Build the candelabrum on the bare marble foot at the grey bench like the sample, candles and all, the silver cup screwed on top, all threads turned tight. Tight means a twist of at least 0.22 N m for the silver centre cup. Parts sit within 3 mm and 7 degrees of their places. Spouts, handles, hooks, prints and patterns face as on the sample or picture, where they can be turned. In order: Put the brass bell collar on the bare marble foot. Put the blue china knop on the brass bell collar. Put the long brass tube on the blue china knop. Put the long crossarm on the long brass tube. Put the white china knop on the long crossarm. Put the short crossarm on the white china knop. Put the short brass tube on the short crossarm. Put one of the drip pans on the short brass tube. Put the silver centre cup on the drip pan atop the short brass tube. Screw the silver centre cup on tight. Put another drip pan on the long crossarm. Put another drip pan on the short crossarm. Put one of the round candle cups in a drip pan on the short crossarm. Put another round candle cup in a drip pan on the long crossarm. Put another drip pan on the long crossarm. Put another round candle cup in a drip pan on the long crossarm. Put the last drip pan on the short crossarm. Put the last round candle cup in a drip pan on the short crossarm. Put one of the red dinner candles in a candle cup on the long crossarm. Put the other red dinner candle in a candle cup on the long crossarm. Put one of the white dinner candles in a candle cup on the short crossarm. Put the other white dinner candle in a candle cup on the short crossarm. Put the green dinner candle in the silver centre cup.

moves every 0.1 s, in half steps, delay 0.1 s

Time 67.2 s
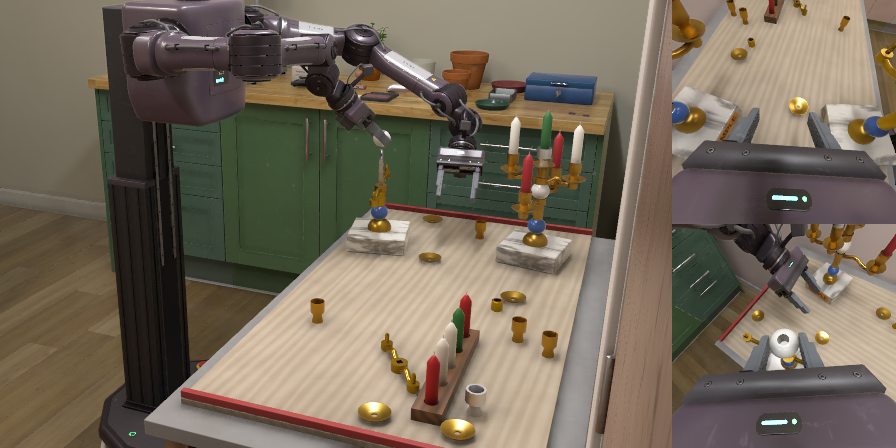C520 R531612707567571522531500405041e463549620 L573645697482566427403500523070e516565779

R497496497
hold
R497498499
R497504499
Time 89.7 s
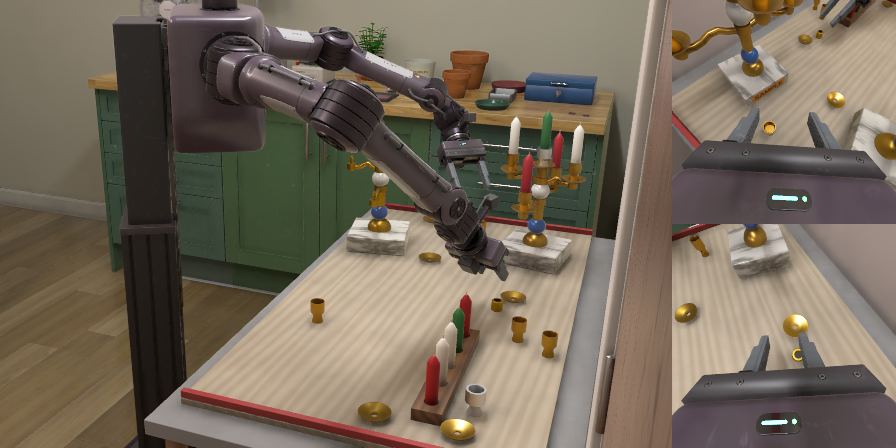C520 R585663620547570553575501434042e505563549 L587644718521566428404500472070e497565760

R507526484e503524507
R500512496
hold
hold
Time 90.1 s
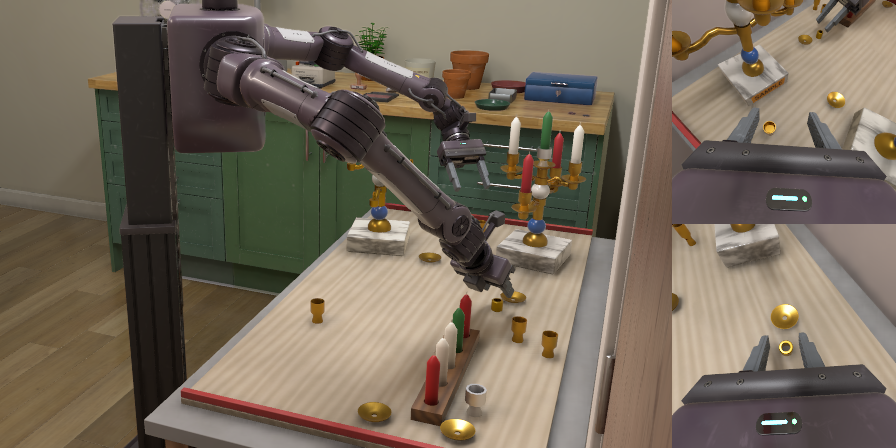C520 R586667617547570553575500433042e505566549 L587644718521566428404500472070e497565760

hold
hold
R499496503
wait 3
R498506501
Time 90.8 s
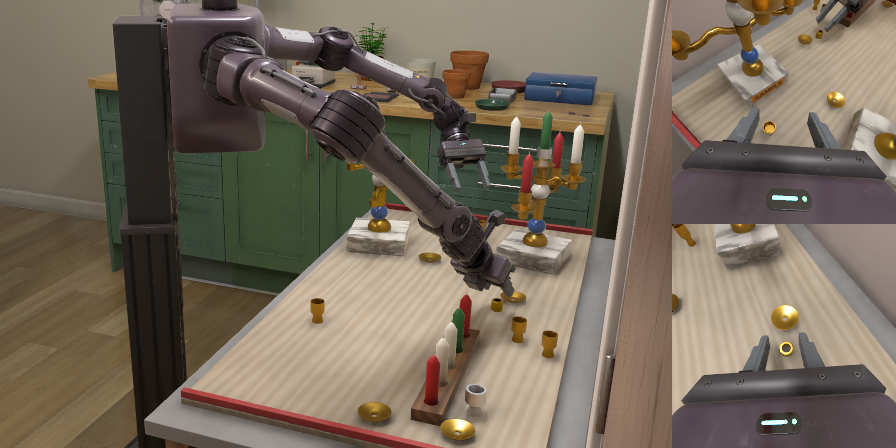C520 R587666618547570553575500433042e505566549 L587644718521566428404500472070e497565760

R498514501
R498526501498500501500
R499532498
R499528498
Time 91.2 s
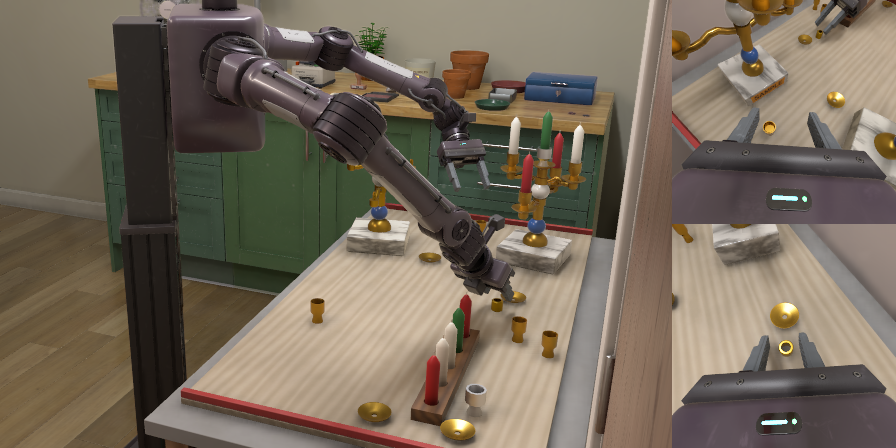C520 R587672618547571553575500434042e507569552 L587644718521566428404500472070e497565760

R497518499
hold
R496500501
R498498501500500500473
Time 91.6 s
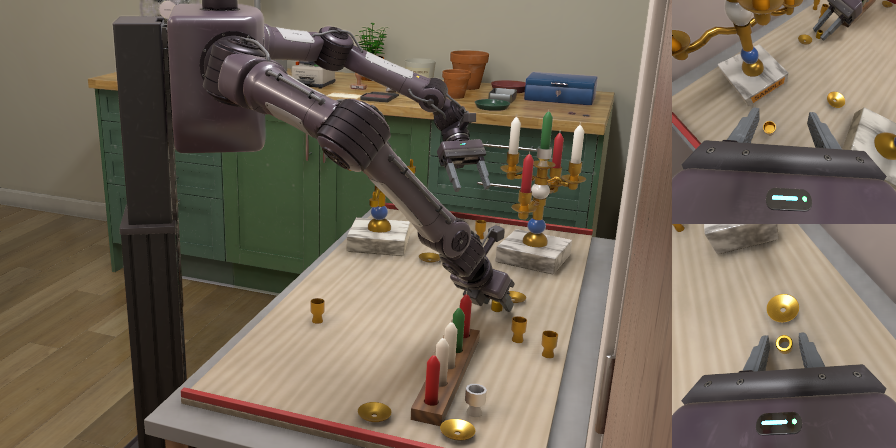C520 R587674618547571553575500433042e508571553 L587644718521566428404500472070e497565760

hold
hold
hold
hold
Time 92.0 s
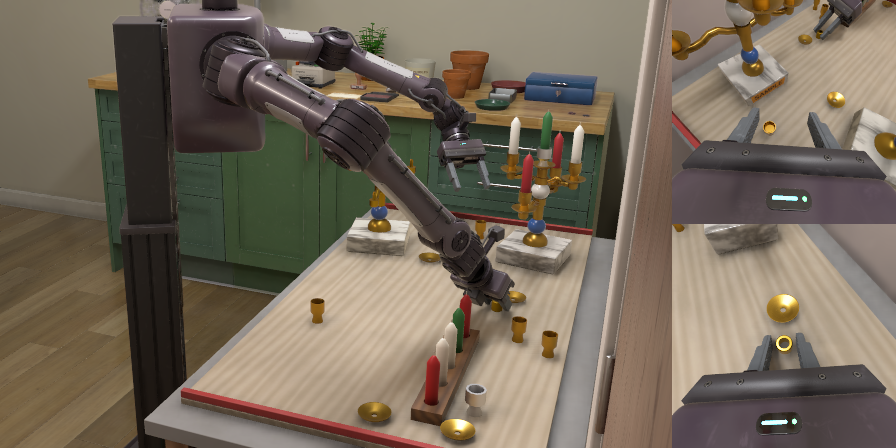C520 R587675617547571553575500433023e508571553 L587644718521566428404500472070e497565760

hold
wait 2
R496486501499500498490 L493490498
R495472504 L487482494500502500500
R486456518 L473478485502510499500
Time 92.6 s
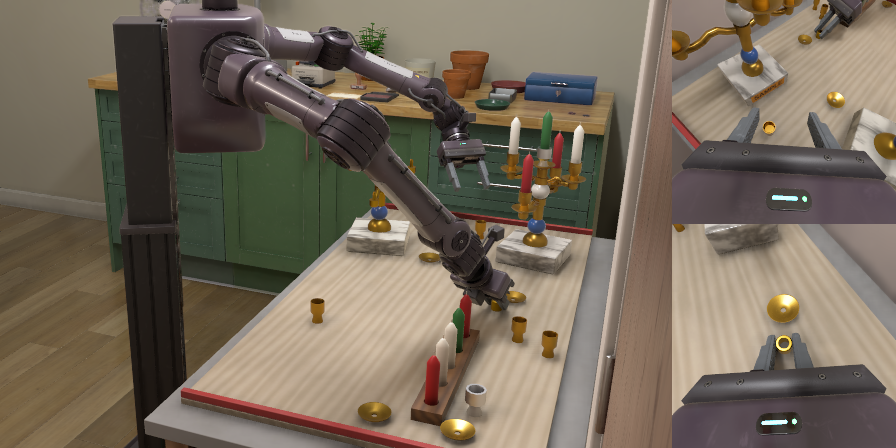C520 R587672618547571552575499434023e507569552 L586643717520566428404500473070e496564761

R476440537 L457484472502518499500
R467432554 L450502453502524499500
R461428565 L449522440503528501500
R458426570500498500500 L456538431503528501500
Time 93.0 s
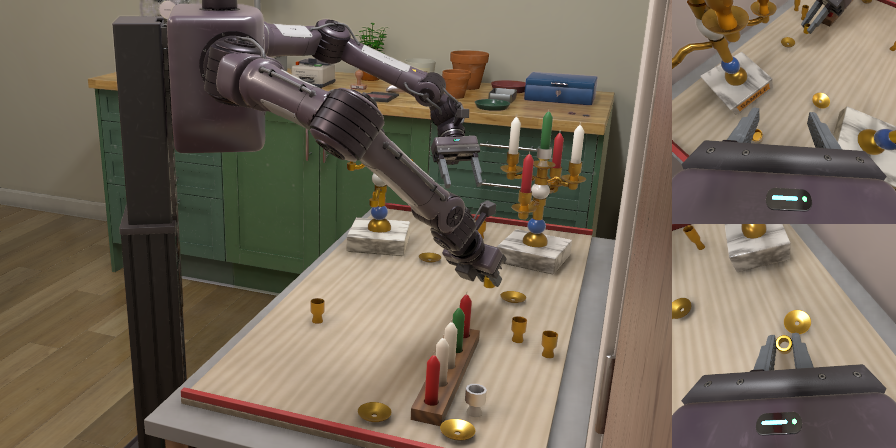C520 R581660627547571552575499433023e504564548 L578642710510567427401500487070e496561762

R460428569 L464548428504526500500
R460426569e511472506 L464554428504524500500
R458424568 L462554431502522499500
R456426569501498502500 L456552436502520499500
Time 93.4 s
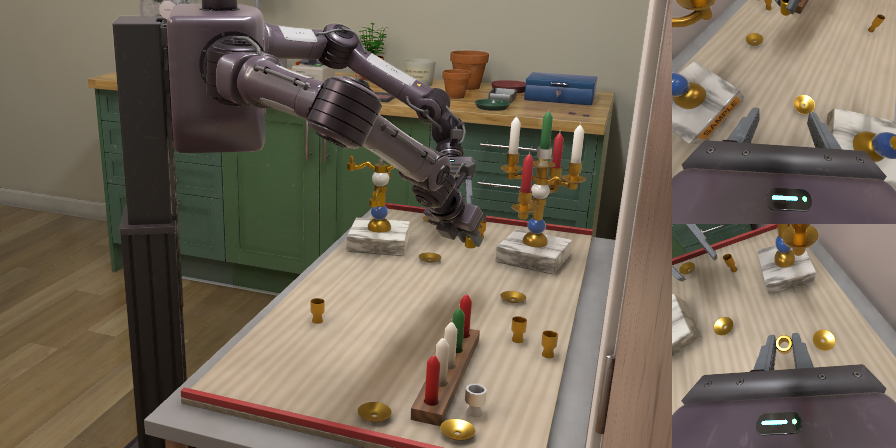C520 R572642644547571553575499434023e505558548 L569655692494569428400500508070e502565753

R457428570 L451552440502516499500
R455430573 L455544451502512499500
R454434576 L460536462502510499500
R451440577 L472524477502506499500
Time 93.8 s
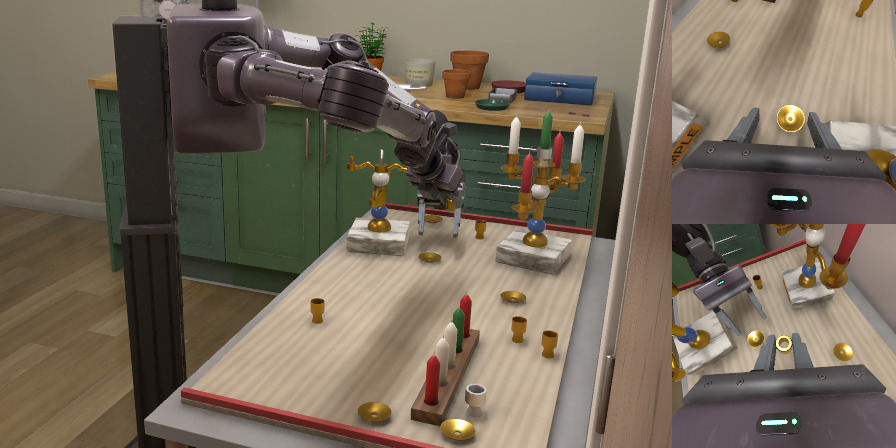C520 R563628657546571553576500434023e510554553 L561664682487570430402500518070e504569748

R447444579e546470557 L482516488
R446450581 L493508498
R445456584
R441462585500502500500
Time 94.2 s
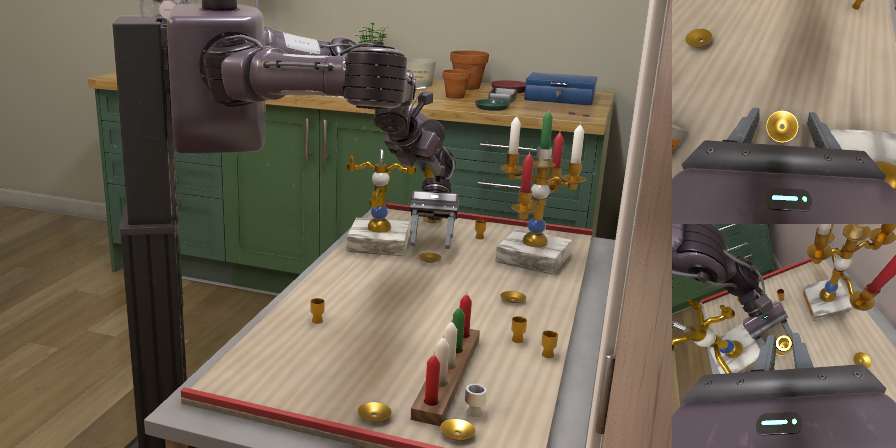C520 R552617675546571553576500435023e520547567 L557668679486571431402500520070e504571747

R439470586
R439478586e537478612
R439482586500502500500e527476618
R444490577
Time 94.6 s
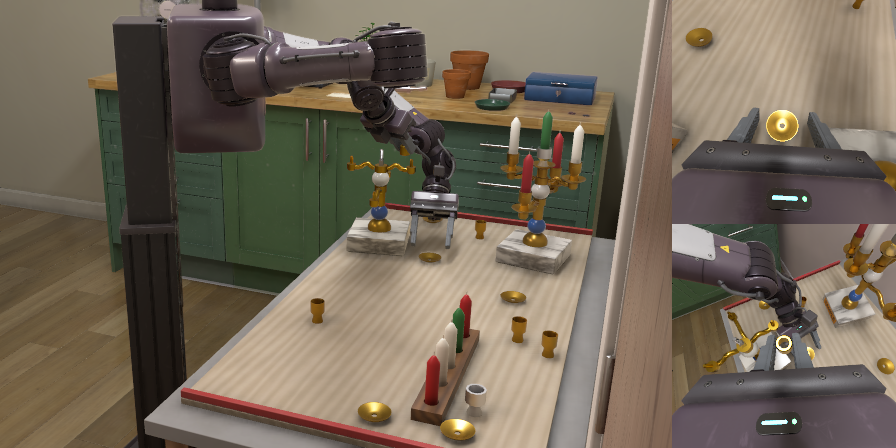C520 R540611694547571553575500434023e528542591 L558668679486571430402500520070e504570747

R451498566
R464502546
R477504524
R490504508
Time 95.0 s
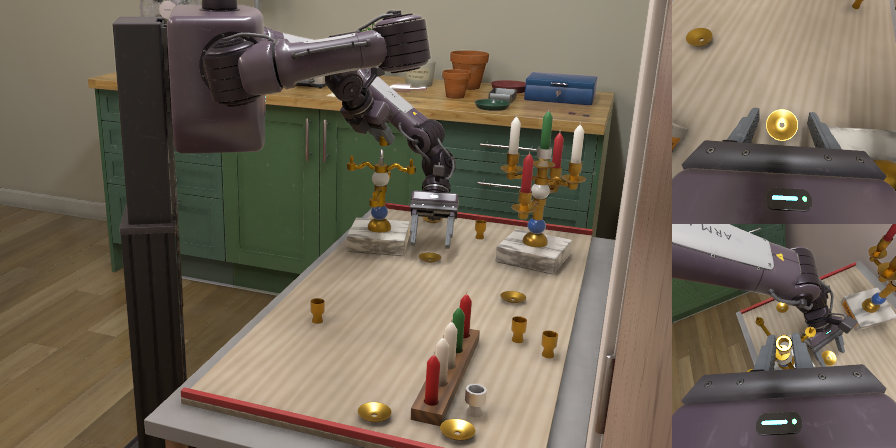C520 R530611708547571552574500433023e529542606 L558668680486570430402500520070e504571747

hold
hold
R497498497
hold
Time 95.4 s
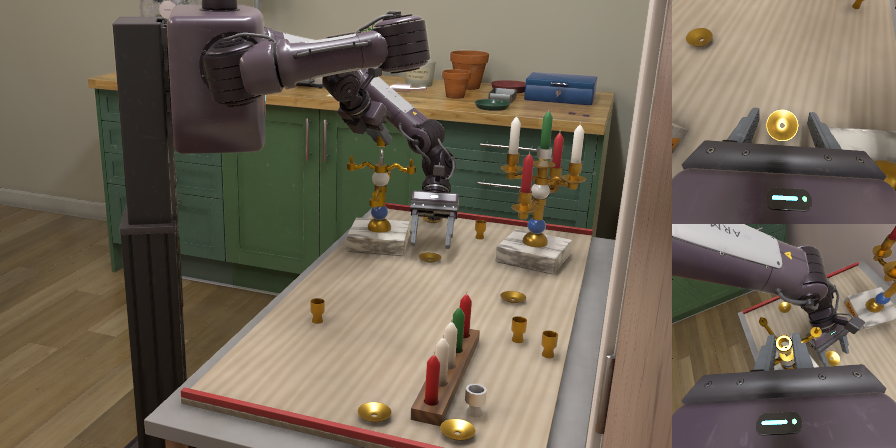C520 R530612708547571552574500433023e529542607 L558668679486570430402500520070e504571747

R497508499 L497502499
R499518498 L497506499500502500500
R499526496 L497514497
R499530496 L499522496
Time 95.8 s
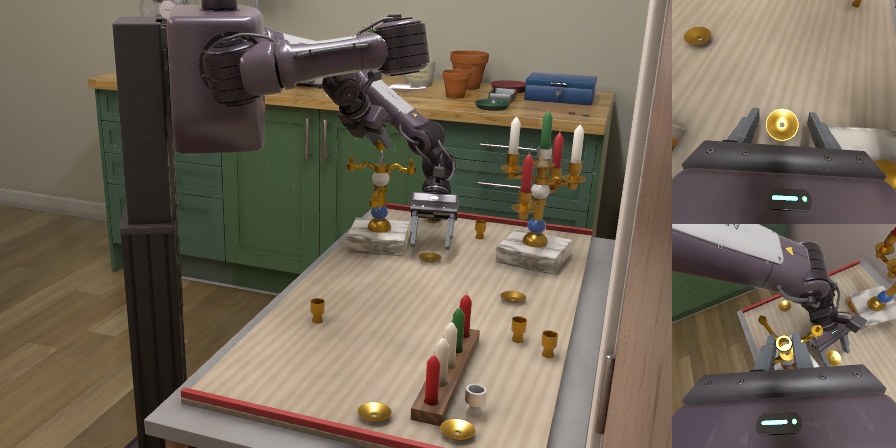C520 R530615708547571552574500433023e530544607 L558669679485570430402500521070e504572746

R497532499 L497524497
R497530499 L497520499
R497524497 L497516499
R496524500 L497510499
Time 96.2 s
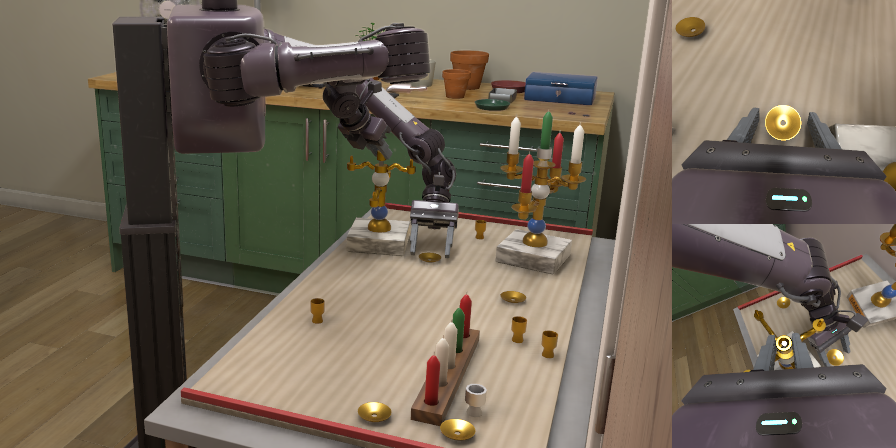C520 R530622707547571552574500433023e530548607 L557674679485570430402500521070e504575743

L498504501
hold
R496500500
hold
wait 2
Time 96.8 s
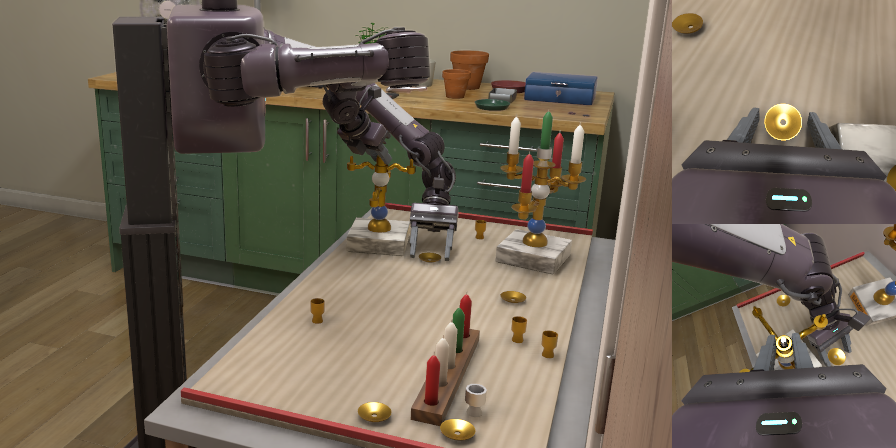C520 R531624707547571552574500433023e530549607 L558675679485570430402500521070e504576743

R497498499500500500500
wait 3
R498498501500500500513 L497498499502500499476
R496500501
L497498499500500500500
hold
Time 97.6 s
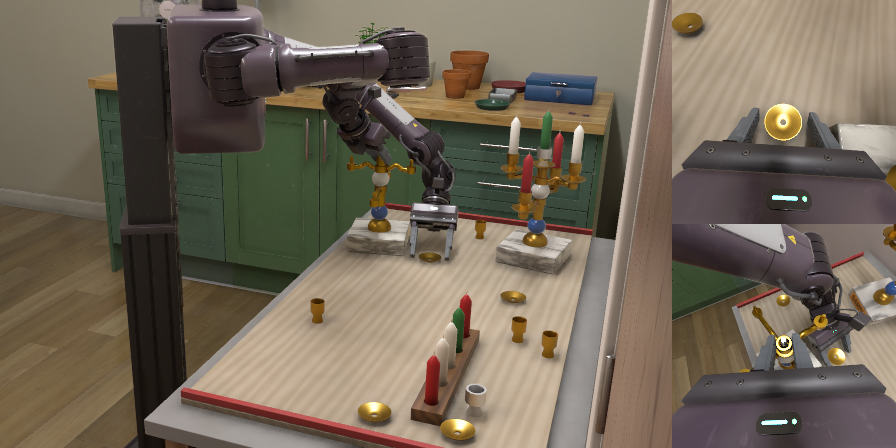C520 R530624708547571552574500433034e530549607 L558675679486571431402500521063e504575743

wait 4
L497498499500500500490
hold
R499500496
hold
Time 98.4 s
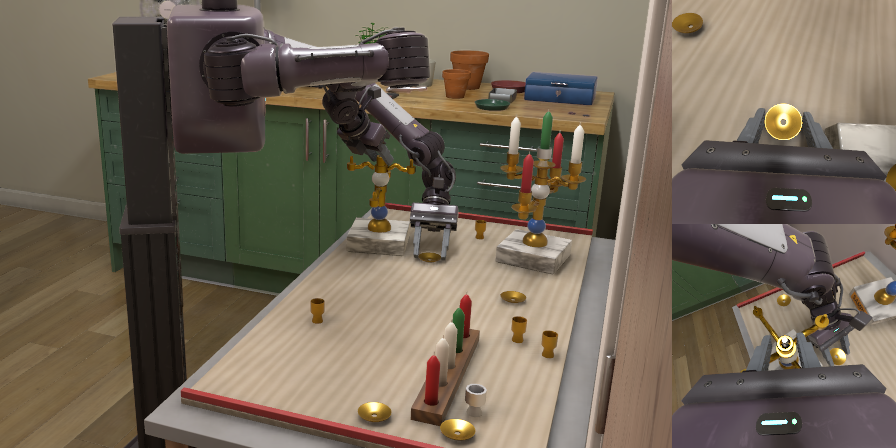C520 R531624708547571552574500433036e530549607 L558675679485571431402500521053e504576743

hold
R497498497
hold
hold
R490494491 L497488499
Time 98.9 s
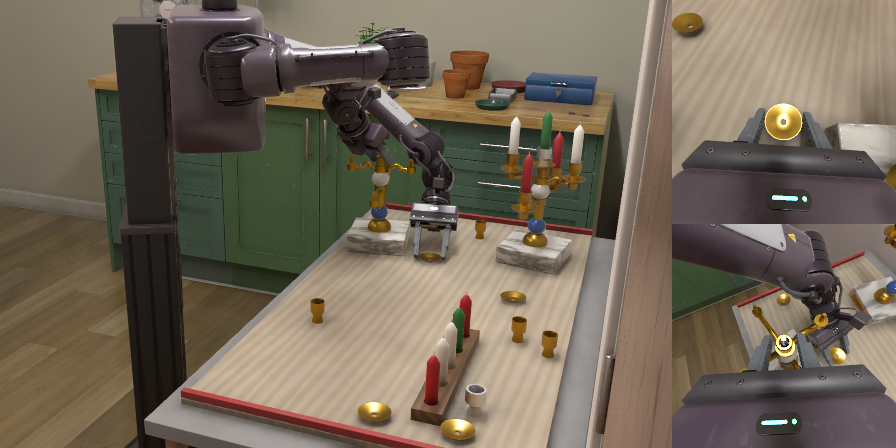C520 R530624707547571552574500433036e530549607 L558675679485571431402500521053e504576743

R484490481 L499472496
R475484469498502501500 L506450489
R472482455497504503514 L513432478
R486488437494510507500 L522414474500508500500
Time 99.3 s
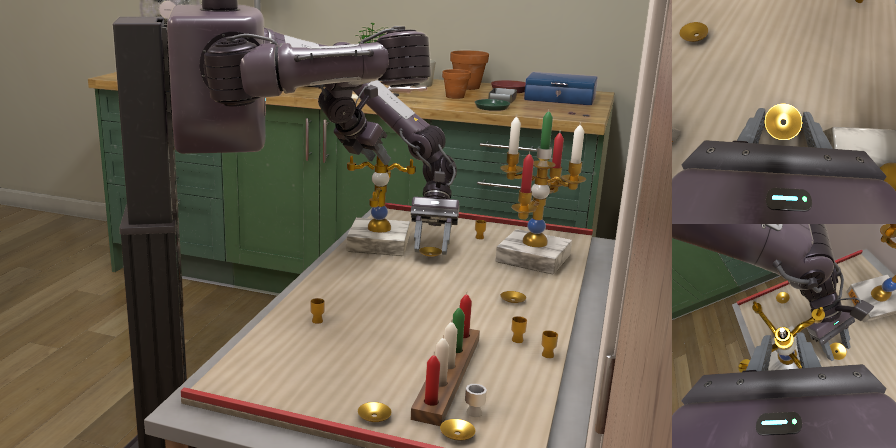C520 R527622703547572551574500433036e530547604 L559668678486571431402500520053e505569745

R507494420491516510500 L528404474500514500500
R525500409489520511500 L528400483500516500500
R536504405488522513500e490490429 L520398496500514500500
R540508405488522513500e485492422 L507398517500512500500
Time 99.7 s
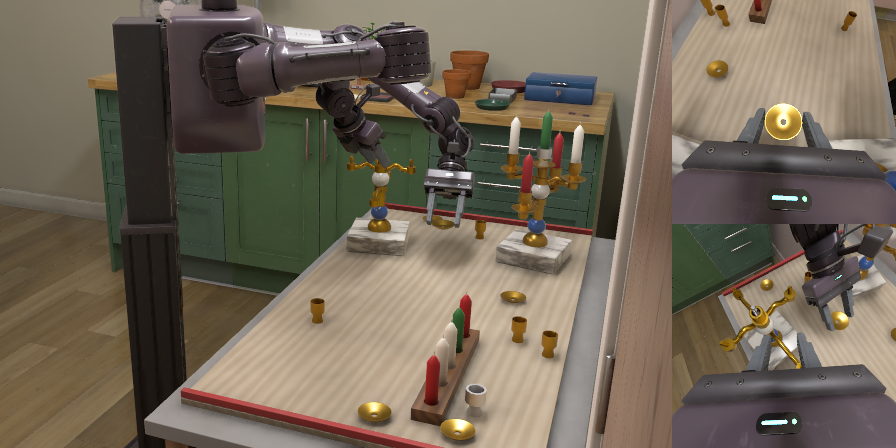C520 R530621685547578541565500424049e529545591 L565647673479571433405500530053e508557741

R540508405488522513500e480494420 L491400533500510500500
R539508408489522515500 L472408545500506500500
R542508409491520514500 L458416551
R544512408491520514500 L444424556
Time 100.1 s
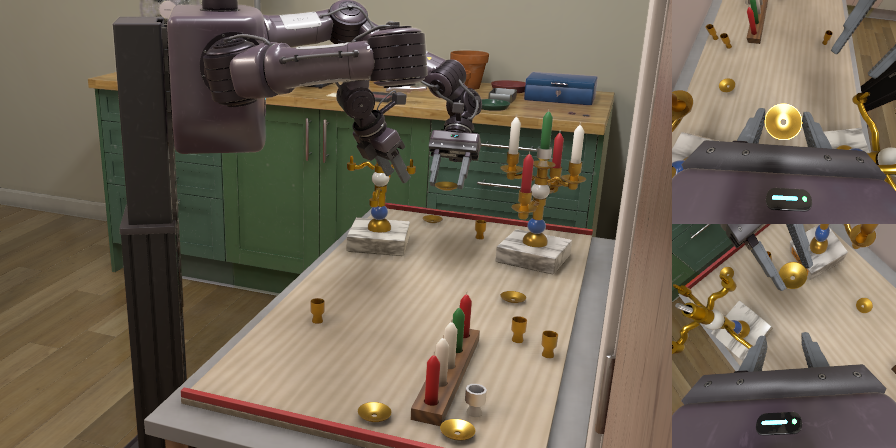C520 R539623663543586526551500414050e523545574 L562626681476571434406500535053e502542750

R543512406491520514500 L436432557498498501500
R541512407492520514500 L429442555498492501500
R539512408494520513500e464504445 L422450554501488502500
R540514403494520513500 L414460550501488502500
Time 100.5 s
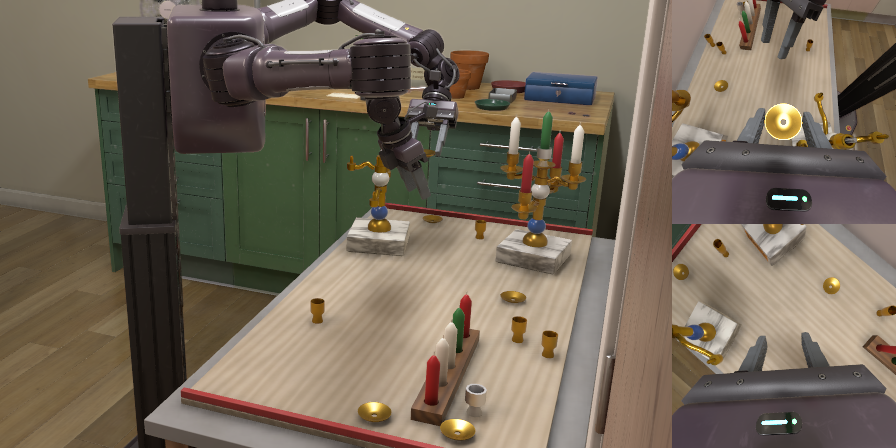C520 R549626643537592515538500407050e515546559 L548612694479571433405501531053e486534768

R538512404494520513500 L413472547500488500500
R536516405494518513500 L426494535500488500500
R536516405496518512500 L443514524501490502500
R534516401496518512500 L465524514
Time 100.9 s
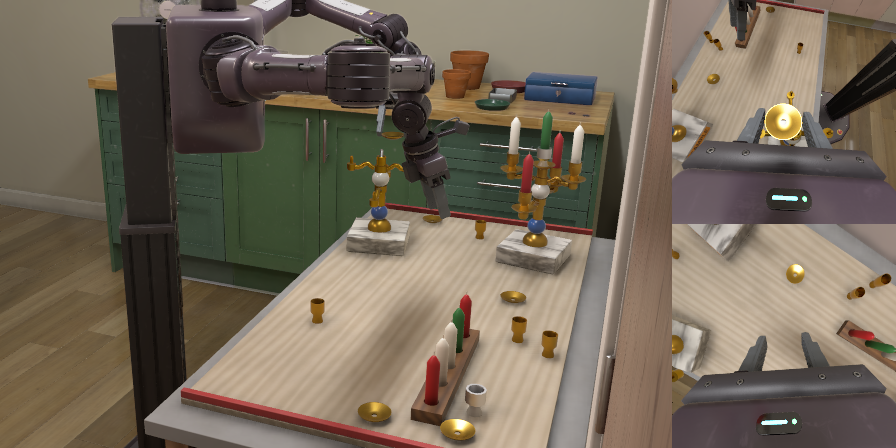C520 R557629622529596507524500403050e507549550 L531608703485571431402501522053e469535780

R533518402498516511500e474504476 L485522506
R528518401498516511500e478502481 L496514501500500500500
R526518400497516510500e481508484
R521518400497514510500e481508484
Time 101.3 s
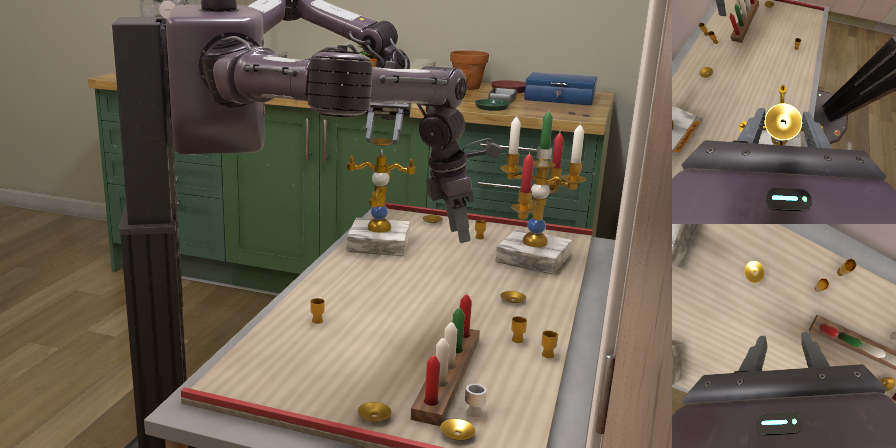C520 R564633600520598503511500401050e500550545 L529612704485571431402500521053e468536781

R517520399499514509500e485506489
R515522400499514509500
R513522401499514509500
R507524401499514509500
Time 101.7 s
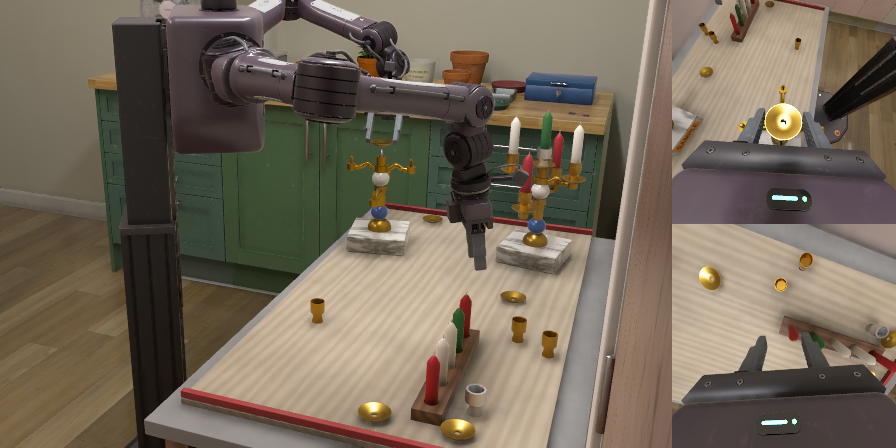C520 R569639574512599500499500400050e497552542 L529612704486571431402500521053e468537781

R502526400498514507500
R498526400500512506500
R494528402500512506500
R488532402500512506500
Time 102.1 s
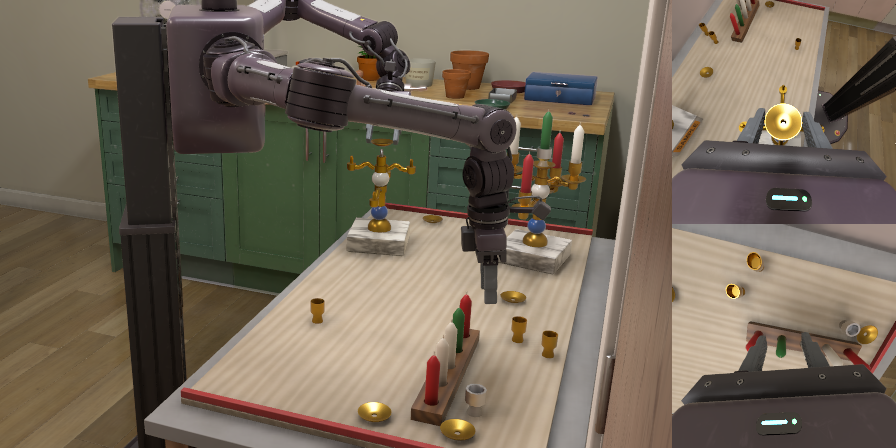C520 R569645555507600500491500400050e495554540 L529612704485571431402500521053e468537781

R482534404500512506500
R475538407500512506500
R471540415500510506500e512506508 L496500501
R469542426499506503500e508506503
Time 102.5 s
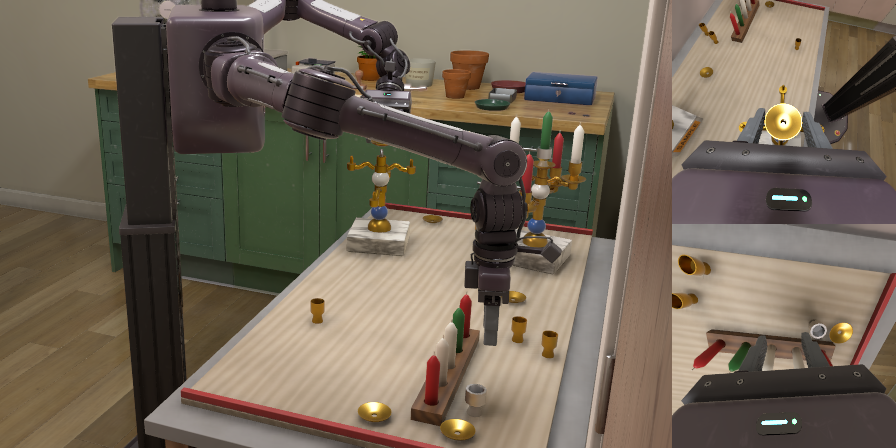C520 R564653534501600501482501402050e495556541 L529612704486571431402500521053e468536781

R473538442e502514499
R478532466
R488522485
R492510497
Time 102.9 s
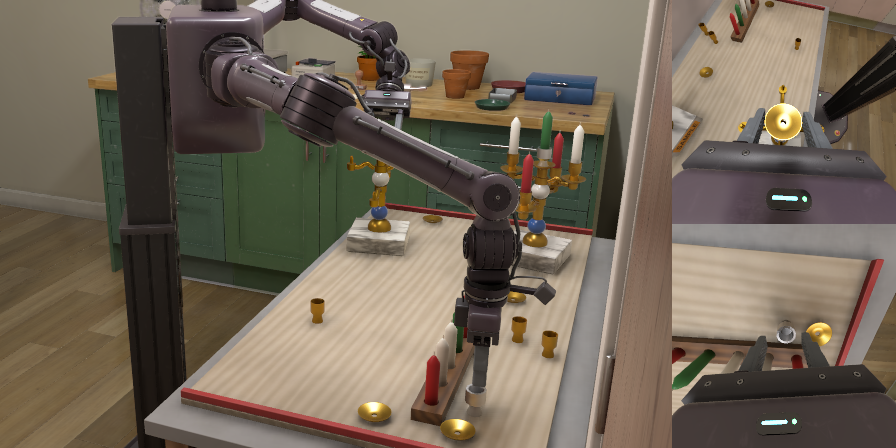C520 R560662523500600500480500402050e494559540 L529612704485571431402500521053e468537781

R496502501
hold
hold
hold
hold
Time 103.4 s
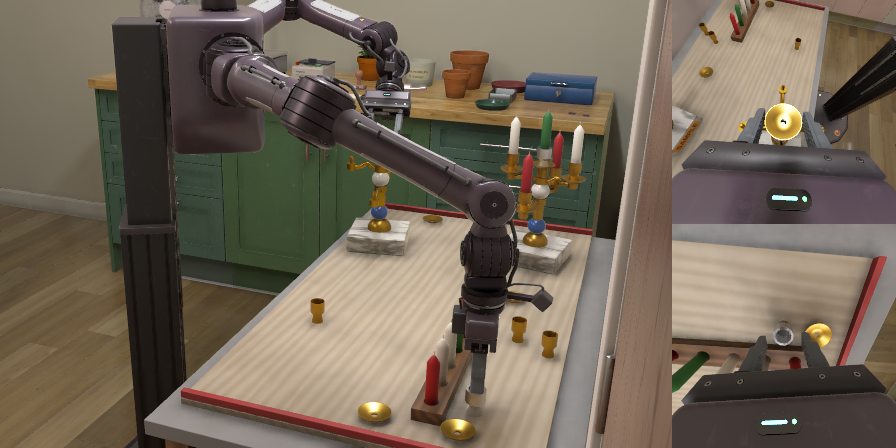C520 R559663522501600500480500402050e494559540 L529612704485571431402500521053e468537781

R497496503
R498496505 L498500505
hold
hold
L498498501
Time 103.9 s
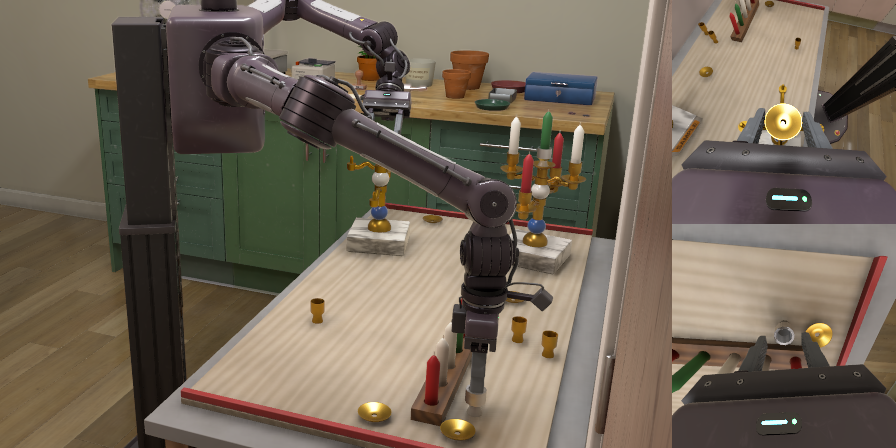C520 R559663523501600500480500402050e494559540 L529612704485571431402500521053e468537781

hold
R498502501 L498502501
R496510501 L497510503
R496520501 L497518503
R499530503 L498524501
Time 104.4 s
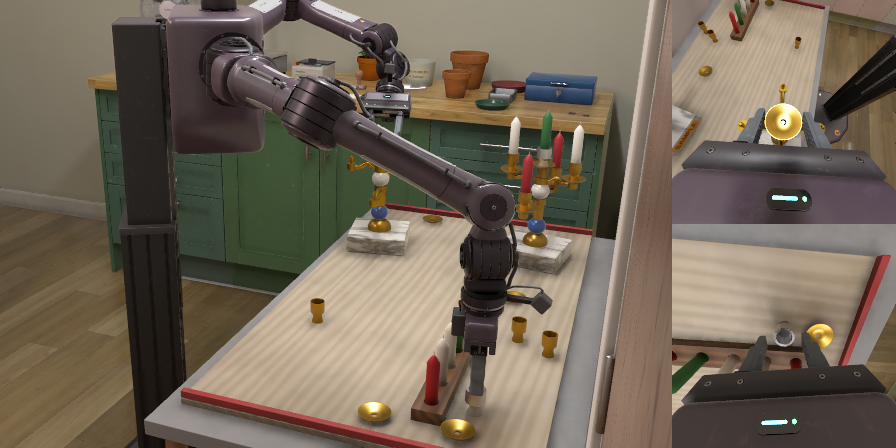C520 R559665523500600500480500402050e495560541 L529614704485571431402500521053e469537781

R499532503 L498524501
R498524501500500500500 L499518503
R496512501 L497510503
L496504501
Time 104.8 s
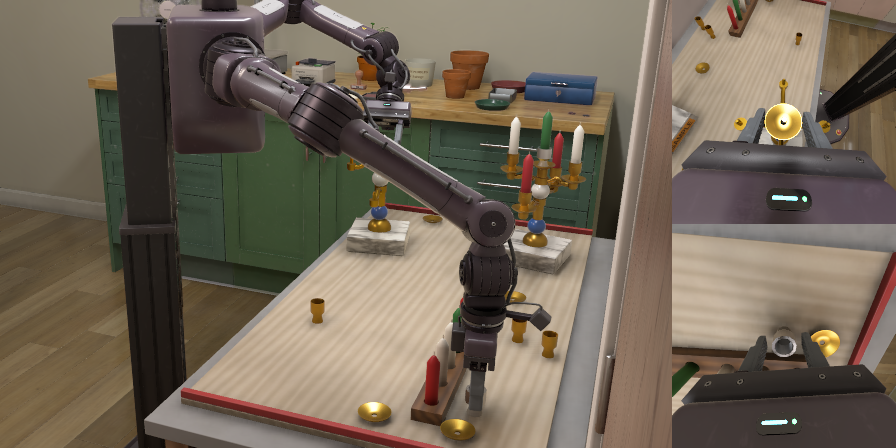C520 R559671523500600500480500402050e497563542 L529619704485571431402500521053e470539781

hold
R498498501
hold
hold
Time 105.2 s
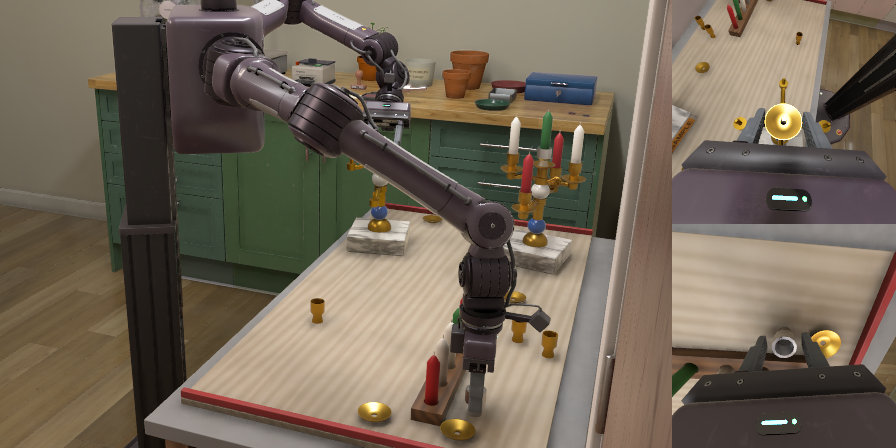C520 R559672523500600500480500402050e497563543 L529619704485571431402500521053e470539781

R497496503500500500475 L498500501500500500514
hold
R498496501
R498498501
hold
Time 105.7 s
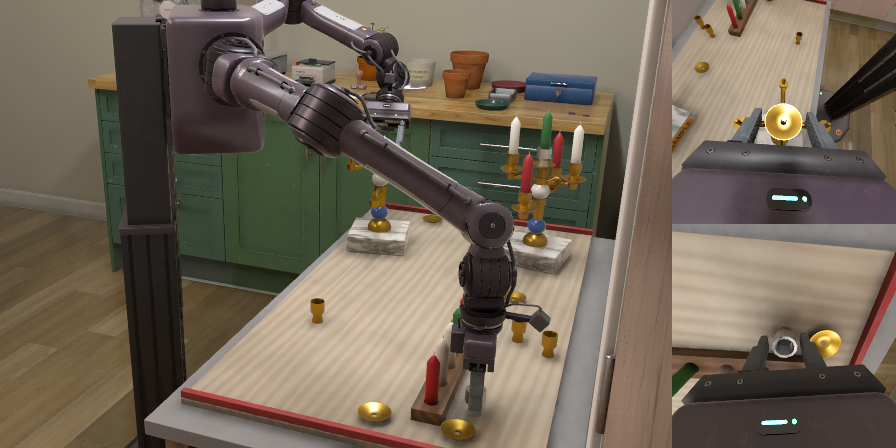C520 R559671523500600500480500402033e497563543 L529619704485571431402500521067e470539781

L496498501
hold
hold
R496488501 L501496513
R498472505500496500500 L503494525e498508505
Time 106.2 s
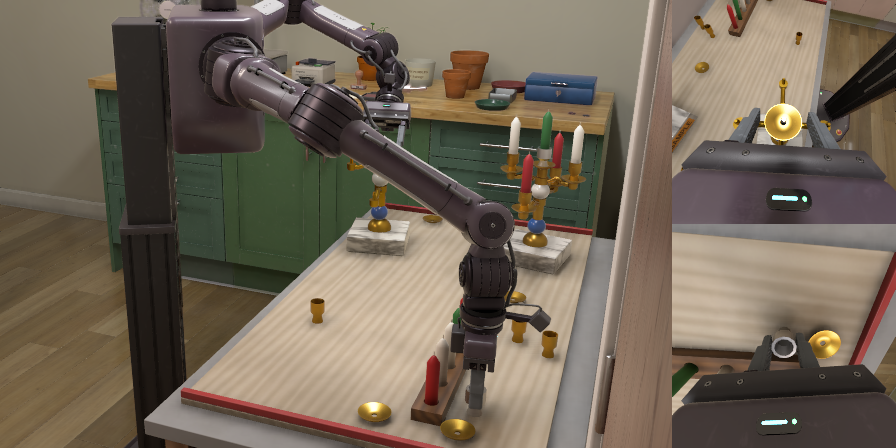C520 R559671523500600500480500402033e497562542 L529619705485571431402500521067e470539781

R505450513500486500500 L506492543e496512506
R508432527500476500500 L510494558500498500503e498504501
R517428549500470500500 L523502570504494499500e503494497
R526434572500466500500 L540514575510488498500
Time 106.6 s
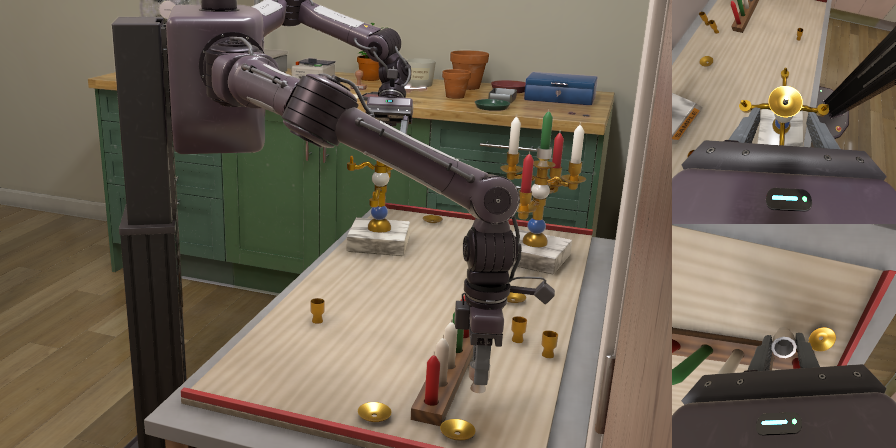C520 R562658529500600500496500400033e495557540 L533618716487572431402500518067e468540782

R529446585500464500500 L560522567516480498500
R529454592500464500500 L572530558521476498500
R525462598500464500500 L570546548523476499500
R521466599500464500500 L563562540523476499500
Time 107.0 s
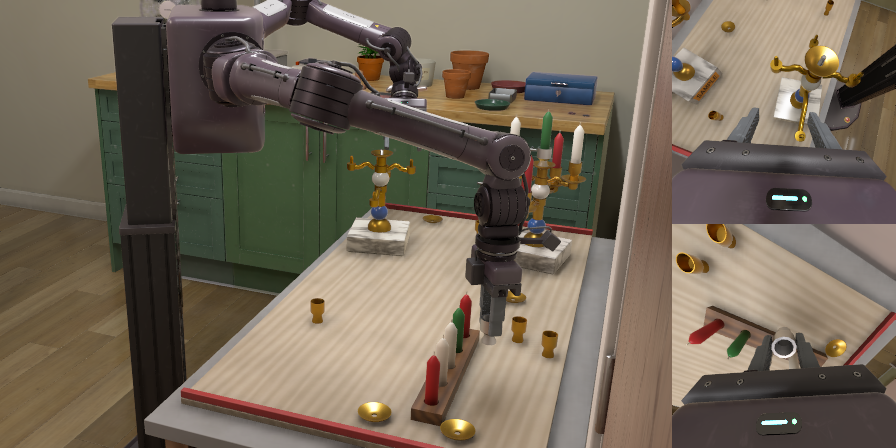C520 R569648548500600500524500403033e498553543 L548625729498581441400499502070e475540779

R516468601500464500500 L554574539522476500500
R512466603500464500500e539478534 L548580539522476500500
R506468603500464500500 L539584541522478500500e544542474
R503468602500464500500 L536586542522480502500e545548472
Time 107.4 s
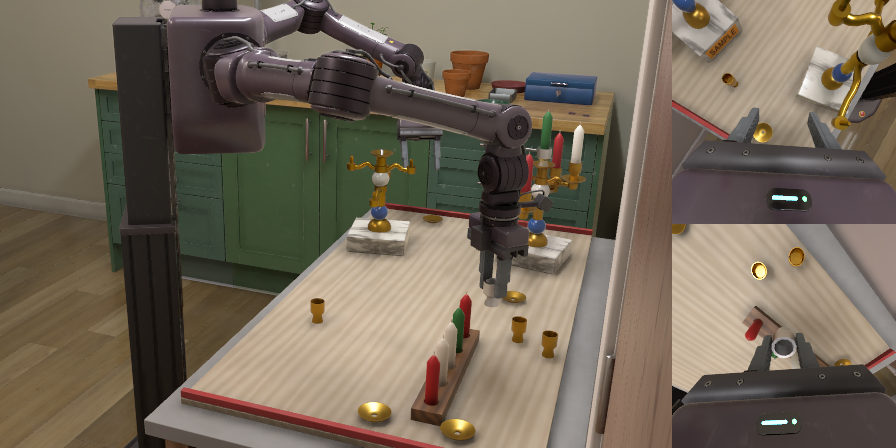C520 R572642570500600499550499413033e505549548 L559642738506589455401499485070e483546774

R497468602500464500500 L531588542523480504500e548546464
R490468602501464502500e534476538 L530586538523482504500e548544458
R486466602503464501500e533470541 L522576530519484504500e542546460
R481468600500464500500 L514568525516486502500e534550465
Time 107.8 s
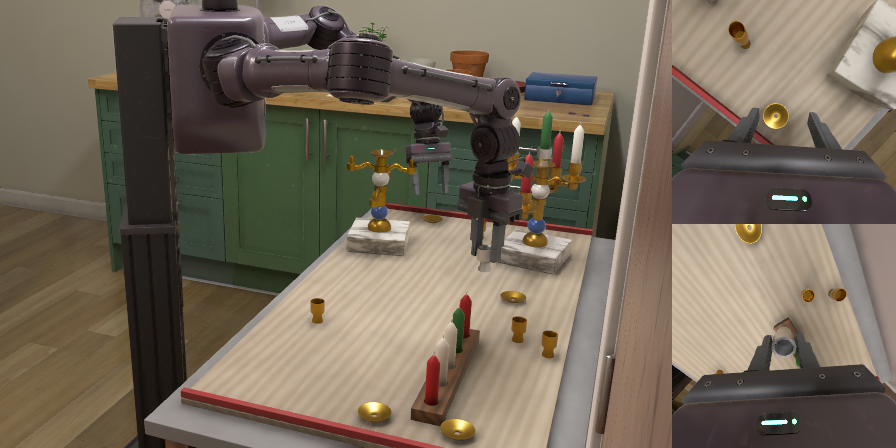C520 R571635593500600500572500430033e511544555 L566661746508595471404499472070e493556766

R476466599500464500500 L508548514e520540473
R474464598500464500500e528466549 L500530506e515530483
R469464598500464500500e527464554 L499512503
R467466597502464499500e525470554
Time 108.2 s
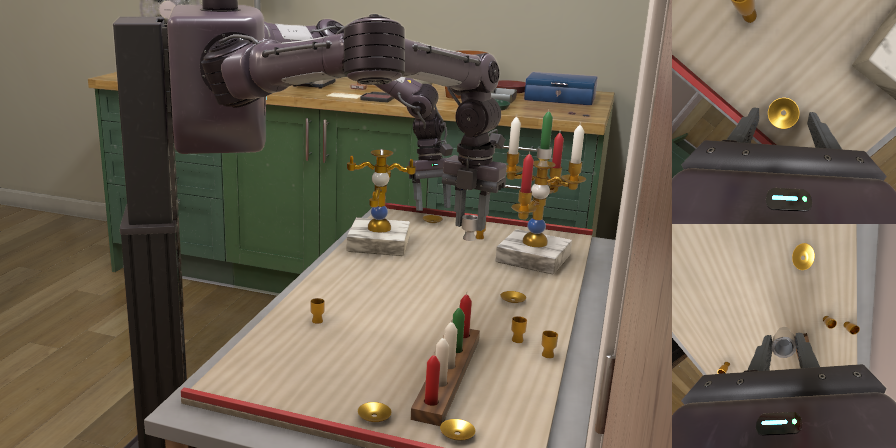C520 R565627618500600499590500456033e516537564 L567669748508596475405500469070e495561764

R466468595502464499500e521460559
R463468594501464502500e518458564
R461468592501464502500
R459468593500464500500
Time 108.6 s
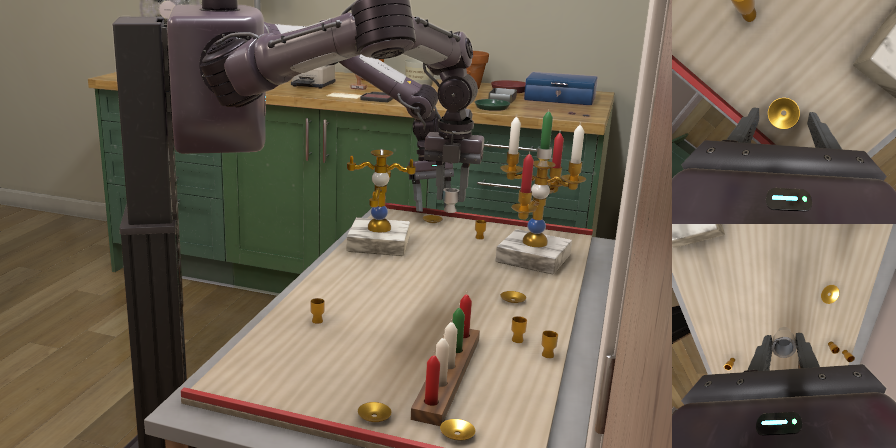C520 R559621636500600500598500479033e520529576 L567669748508596475405500469070e495561764

R459468593500464500500
R457470594502464499500e506464575
R456472592502466499500e501462579
R456472592500466500500e501474579
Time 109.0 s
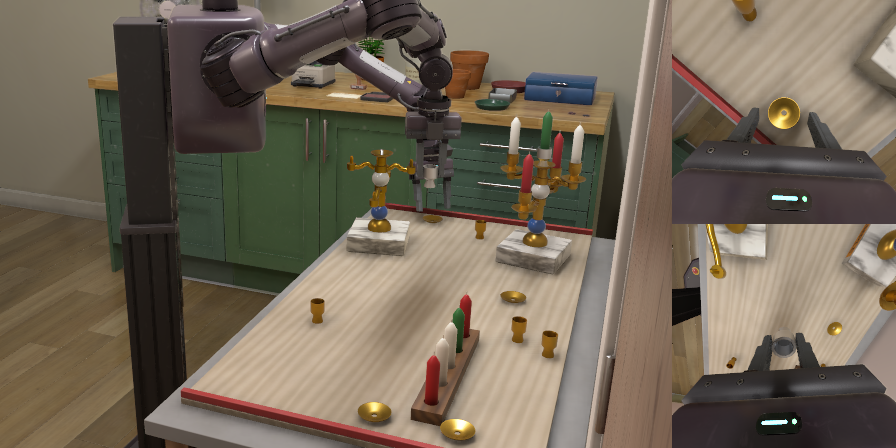C520 R550615657500600500600500506033e521522592 L567669748508596475405500469070e495561764

R456476592500464500500e501486581
R456478592500464500500e497488581
R456478592503464501500e493490582
R456480592503464501500
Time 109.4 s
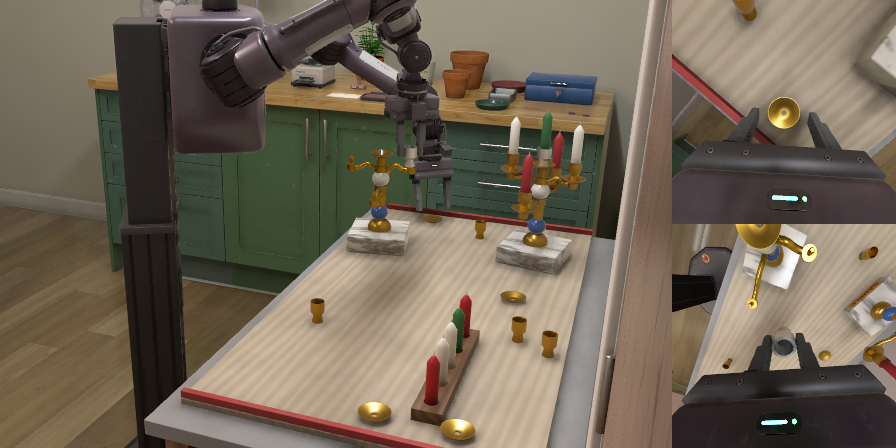C520 R540610681500600500593500537033e520519609 L567669748508596475405500469070e495561764

R457482594500466500500
R458486591500466500500
R462490584502468499500
R469496570502474499500
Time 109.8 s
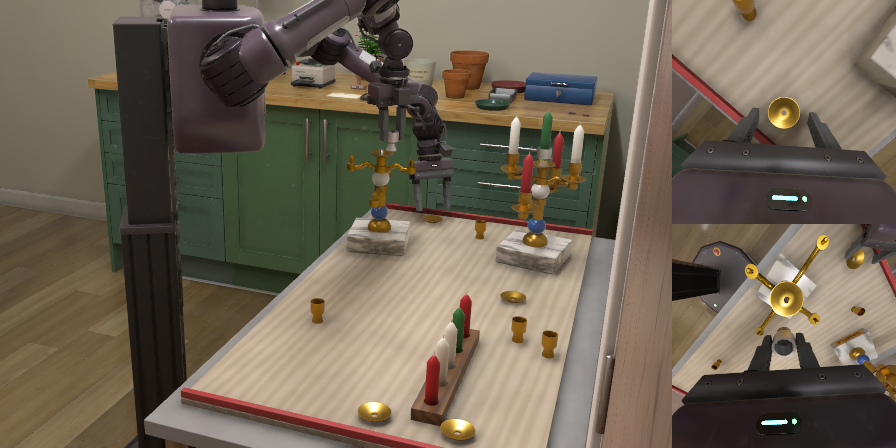C520 R532608699500600499582501557033e516518628 L567669749508596475405500469070e495561764

R479500547502486499500
R489502526
R495502508
R497500499500500500500
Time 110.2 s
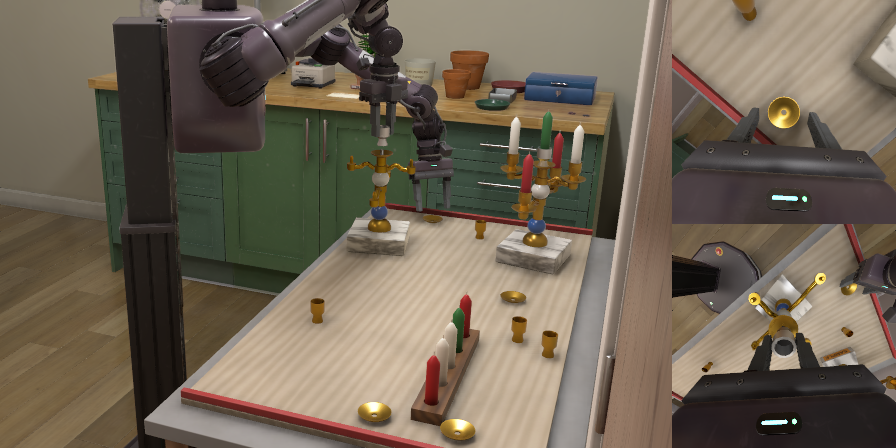C520 R529608707500600500579500562033e513519634 L567669748508596475405500469070e495561763

hold
hold
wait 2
R498498494 L497498497
R499498492 L498496494
